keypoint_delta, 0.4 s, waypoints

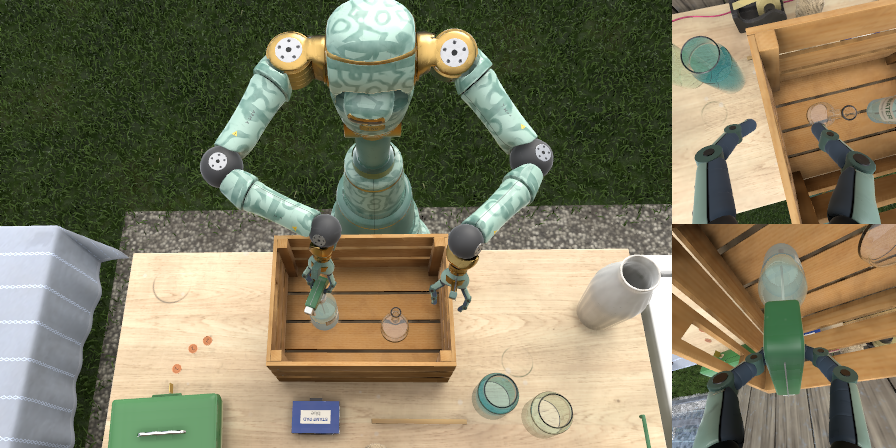R -124 1279 426, -15 91 -39, 93 0 -36, 18, tips 0 -14 96, 0 15 96. L 150 1255 376, -15 87 -46, -95 0 31, 44, tips 0 28 97, 0 -27 97. Camera 2382, -6 91 41, 100 7 0

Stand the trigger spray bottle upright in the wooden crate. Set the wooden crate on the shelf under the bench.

R500502501514500494486500504t500522487i500467478 L495507508524488458539489493t500500500i500500500
